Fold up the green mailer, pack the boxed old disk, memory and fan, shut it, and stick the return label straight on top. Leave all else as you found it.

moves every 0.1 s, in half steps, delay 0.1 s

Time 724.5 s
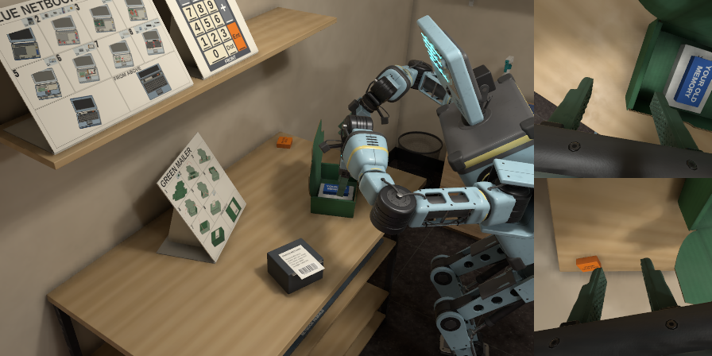C534 R559736679436577507489500401040e639706736 L550738590483599503516500599065e573701514

hold
hold
hold
hold
hold
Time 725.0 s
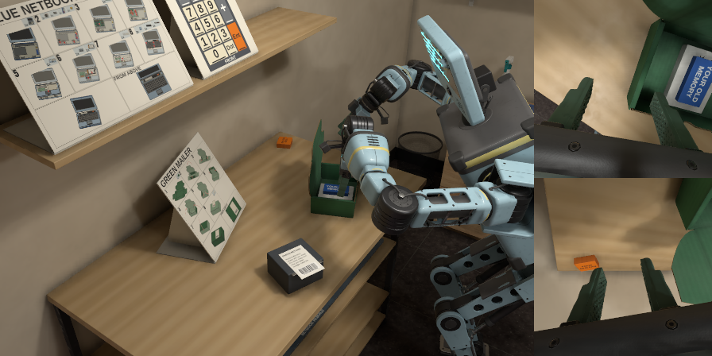C534 R560736679436577507488500401040e640706736 L551738590483598503516500599065e573701514

R488506510481524499505 L492500459
R474514522463546501510 L484500417
R469518525457554501500 L480500399
R471516525455556500504 L484498406
R470516527455556500500 L491498443
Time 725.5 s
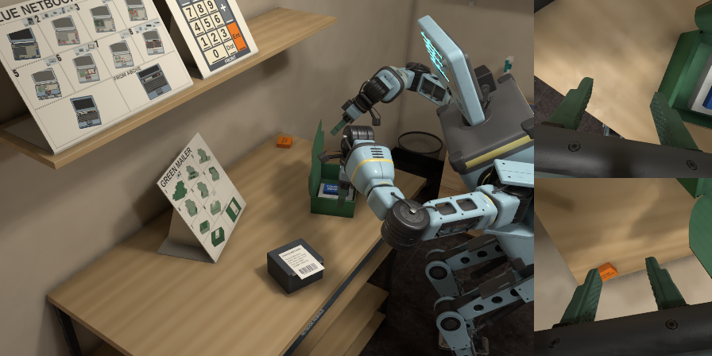C534 R554739684439579508453472416054e639709736 L547737571483598503516500599065e579704498

R470518527459556502505 L496500482
R470518527459558502500
R469516527459558502505e491508496
R469516525459558502500e489506494 L500500500500498500500e499492497
R471516525459556502504e488510493
